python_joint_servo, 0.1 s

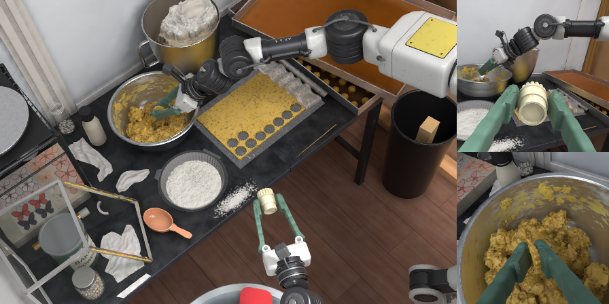R joints 111 36 -83 51 -35 -16 -83, 931 -436 860, 74 -2 -67, -5 -100 -2, 5. L joints 93 33 -87 109 7 -3 -119, 590 -94 978, 34 -94 0, -94 -34 0, 37. Torso joints 344. Camera 523 519 2186, 12 -53 -84, -99 -10 -8
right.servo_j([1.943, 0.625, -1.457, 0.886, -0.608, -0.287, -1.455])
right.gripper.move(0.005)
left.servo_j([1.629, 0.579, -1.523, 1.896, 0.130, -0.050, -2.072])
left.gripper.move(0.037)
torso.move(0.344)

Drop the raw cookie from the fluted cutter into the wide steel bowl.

right.servo_j([1.945, 0.623, -1.468, 0.875, -0.602, -0.267, -1.484])
right.gripper.move(0.007)
left.servo_j([1.629, 0.578, -1.524, 1.895, 0.130, -0.049, -2.073])
left.gripper.move(0.031)
